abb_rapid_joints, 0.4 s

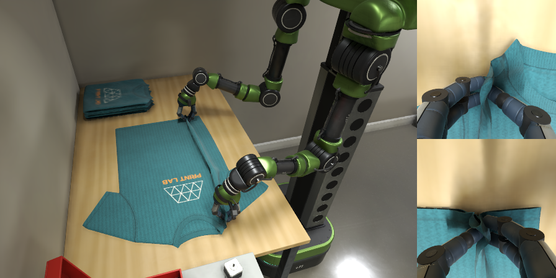R joints 16 -1 113 14 -74 159, 498 -314 838, 0 0 -100, -99 -11 0, 0, tips 0 -10 145, 12 4 146, -12 4 146. L joints 13 -1 113 13 -74 161, 502 297 837, 0 0 -100, 99 -11 0, 0, tips 0 7 145, 12 -10 147, -12 -11 146. Torso joints 602. Base. Camera 742 881 1716, -22 -74 -64, -96 28 1
T_ROB_R: MoveAbsJ [16.0,-1.4,113.4,14.4,-74.3,158.7], vmax, fine, tool0;
T_ROB_R: g_MoveTo 0.0;
T_ROB_R: Set_thumb [0.0,-10.3,144.8];
T_ROB_R: Set_index [11.5,4.0,146.4];
T_ROB_R: Set_middle [-11.5,4.0,145.8];
T_ROB_L: MoveAbsJ [13.4,-1.5,113.3,13.0,-73.7,161.1], vmax, fine, tool0;
T_ROB_L: g_MoveTo 0.0;
T_ROB_L: Set_thumb [0.0,6.8,145.4];
T_ROB_L: Set_index [11.5,-9.8,146.7];
T_ROB_L: Set_middle [-11.5,-10.5,145.5];
Set_torso [601.9];
Set_base [0.0,0.0,0.0];

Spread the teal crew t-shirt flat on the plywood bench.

T_ROB_R: MoveAbsJ [15.7,-0.1,113.0,14.1,-75.3,159.2], vmax, fine, tool0;
T_ROB_R: Set_thumb [0.0,21.9,124.3];
T_ROB_R: Set_index [11.5,-22.9,130.3];
T_ROB_R: Set_middle [-11.5,-20.7,130.5];
T_ROB_L: MoveAbsJ [13.2,-0.3,113.2,12.6,-74.7,161.8], vmax, fine, tool0;
T_ROB_L: Set_thumb [0.0,-25.4,122.9];
T_ROB_L: Set_index [11.5,18.2,132.0];
T_ROB_L: Set_middle [-11.5,13.6,133.3];
Set_base [0.0,0.1,0.0];
